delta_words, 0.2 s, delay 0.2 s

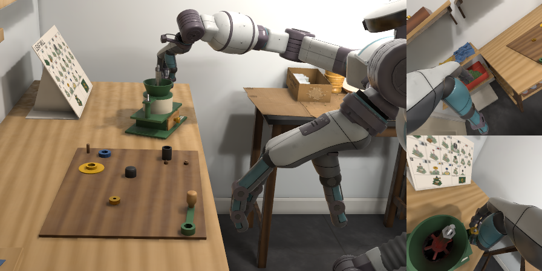R -104 522 1828, 0 100 0, -50 0 86, 16, tips 19 40 152, 34 77 154, 8 76 154. L 144 376 652, 0 100 0, 100 0 4, 119, tips 21 13 152, 30 -130 154, 6 -130 154. Base. Camera 665, 2 37 93, 100 -5 0

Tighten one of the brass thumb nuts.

R right 1 up 1 tipaway 0 open 4t500498499i500502500m500501500 L right 1 tipaway 0 B500500500
